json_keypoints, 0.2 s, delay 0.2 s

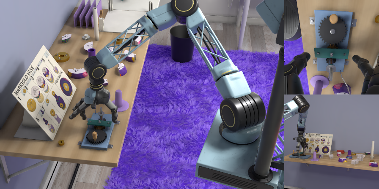R 700 -1 84, 0 0 -100, 97 23 0, 123, tips 0 -74 176, 30 125 157, 0 72 178, -30 124 157. Base. Camera -52 1368 1388, 29 -74 -60, -93 -36 0
{"arm": {"points": [700.6, -0.9, 204.5, 631.1, -17.4, 84.6, 769.8, 15.1, 84.3], "thumb": [0.0, -73.9, 176.3], "index": [30.3, 124.6, 157.0], "middle": [0.0, 71.9, 178.3], "ring": [-30.3, 124.2, 157.0]}, "base": [0.0, 0.0, 0.000]}

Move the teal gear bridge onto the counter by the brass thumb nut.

{"arm": {"points": [699.9, -0.1, 181.1, 637.8, -15.4, 61.3, 761.5, 13.7, 60.9], "thumb": [0.0, -64.4, 176.3], "index": [30.3, 124.7, 156.9], "middle": [0.0, 63.8, 178.3], "ring": [-30.3, 124.2, 156.9]}}
